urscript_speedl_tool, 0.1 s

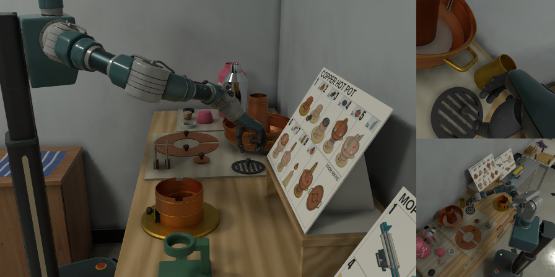R 134 538 1375, 0 100 0, 97 0 22, 36, tips 15 21 124, 24 73 126, 6 72 125, -10 40 66, -22 39 60. Base. Camera 623, 0 34 94, 100 1 0

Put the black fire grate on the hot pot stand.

speedl(in_tool([0.033, 0.008, 0.093, 0.00, 0.00, 0.00]), a=5)
rq_move(159)
set_thumb([0.000, 0.000, 0.000])
set_index([0.000, 0.000, 0.000])
set_middle([0.000, 0.000, 0.000])
set_ring([0.000, 0.000, 0.000])
set_little([0.000, 0.000, 0.000])
set_base([0.000, 0.000, 0.00])
